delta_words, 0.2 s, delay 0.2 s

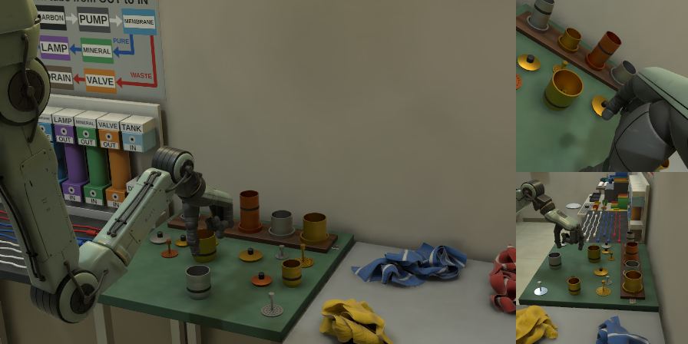R -143 789 1637, 1 100 1, 54 -1 84, 50, tips 19 9 149, 19 103 150, 8 52 89, -13 48 80. Base. Camera 895, -1 36 93, 100 4 0

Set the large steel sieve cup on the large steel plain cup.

R left 21 down 15 near 59 cw 3 close 1t500500500i500500500m500500500r500500500 B500500500
